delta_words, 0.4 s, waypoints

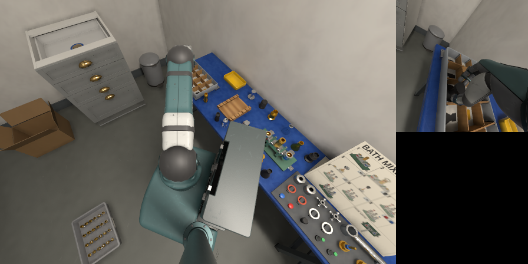R -76 791 857, 2 100 0, -4 0 100, 38, tips 15 21 124, 22 74 126, 3 74 126. Base. Head -71 62. Camera 856, 0 88 47, 100 0 0

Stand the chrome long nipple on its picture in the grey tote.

R right 4 up 18 near 7 ccw 1 open 1t500498500i500499500 B500500500 E501500
